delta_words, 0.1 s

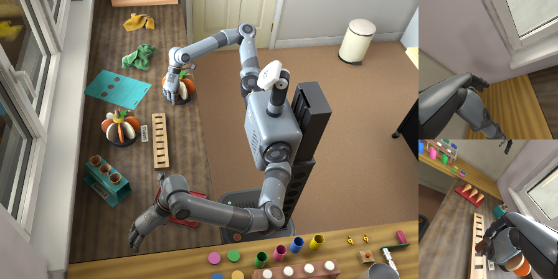R -143 1313 1297, -1 100 -2, -33 -2 -95, 3, tips 16 35 123, 25 64 126, 6 45 122, -14 43 56. L -167 1116 495, 0 100 0, 83 0 56, 96, tips 17 13 122, 29 -106 123, 6 -107 125, -18 -107 121. Base. Camera 1541, 2 78 62, 100 -3 0

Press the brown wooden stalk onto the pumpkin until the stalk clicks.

R up 6 away 60 ccw 2 close 3t508533484i497467484m500501500r500500500 L right 0 tipaway 0 B500500500
